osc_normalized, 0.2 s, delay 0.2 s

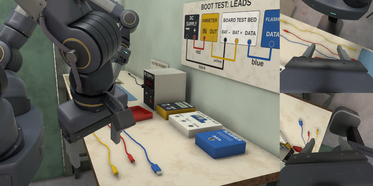R 283 -306 111, 6 39 -92, -91 -35 -21, 81. L 389 104 153, -45 -21 -87, -31 95 -6, 75. Base. Camera 215 -754 341, 32 91 -26, 94 -33 0

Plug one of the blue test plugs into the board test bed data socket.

[0.010, 0.022, -0.052, -0.059, 0.010, 0.222, -0.39, 0.015, 0.051, -0.037, 0.018, -0.009, -0.166, -0.29, 0.000, 0.000, 0.000]
